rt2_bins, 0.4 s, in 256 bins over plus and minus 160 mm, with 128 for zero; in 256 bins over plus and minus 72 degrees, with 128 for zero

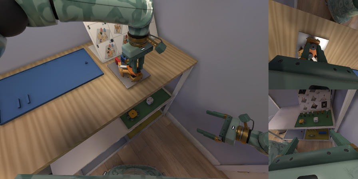R 381 -344 697, 55 65 -52, 77 -64 2, 110. L 537 -7 901, 0 0 -100, -66 75 0, 23. Base. Camera 194 1 1236, 57 1 -82, 2 -100 0

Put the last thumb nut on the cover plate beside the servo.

0 128 128 128 128 128 128 0 128 128 124 128 128 128 255 128 128 128
